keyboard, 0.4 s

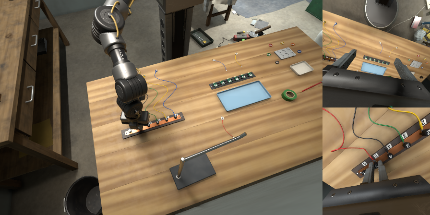R -136 735 322, 0 100 0, 99 0 -10, 13. L 230 449 773, 0 100 0, 93 0 38, 110. Base. Camera 771, -4 87 50, 100 5 0

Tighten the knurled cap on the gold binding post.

R> q18 x13
